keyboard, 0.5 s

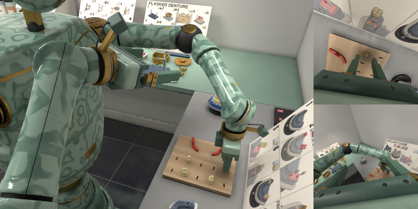R -3 246 500, 70 29 65, 66 7 -75, 110. L 219 616 552, 1 100 0, -24 0 -97, 36. Base. Camera 1533, 0 58 82, 100 0 0

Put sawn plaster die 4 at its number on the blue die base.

L> f24 w2 x14
